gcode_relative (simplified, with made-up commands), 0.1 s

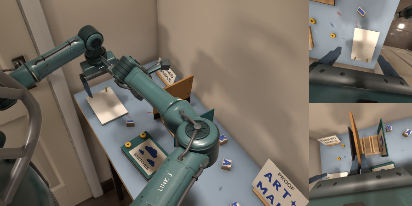R 604 -40 172, 47 -20 -86, -48 -87 -6, 5. L 613 179 108, 3 -7 -100, -82 56 -6, 110. Base. Camera -27 -390 978, 56 33 -76, 47 -88 -4

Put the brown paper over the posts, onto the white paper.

T1 G91 G1 X-4.3 Y-1.9 Z14.9 A3.0 B0.4 C2.4 S0.2
T2 G91 G1 X-0.3 Y-13.1 Z19.4 A-2.8 B-0.9 C-2.1 S110.0
